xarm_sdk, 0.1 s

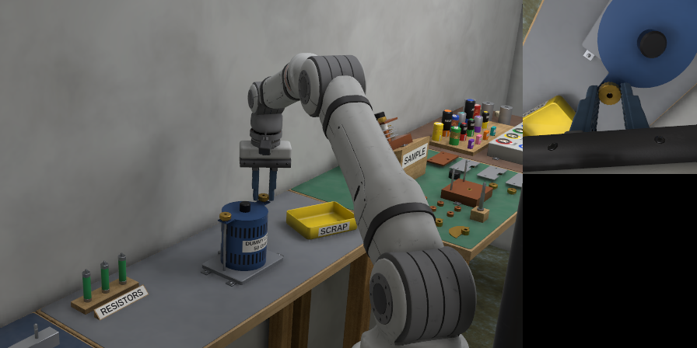R 541 -525 950, 0 -1 -100, 87 50 0, 24. Camera -109 852 1603, 40 -84 -37, -90 -44 4
arm.set_servo_cartesian([540.6, -524.6, 950.1, -179.8, 0.3, 119.7])
arm.set_gripper_position(182)

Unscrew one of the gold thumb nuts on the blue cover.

arm.set_servo_cartesian([541.0, -523.5, 950.7, -179.8, 0.3, 107.2])
arm.set_gripper_position(260)
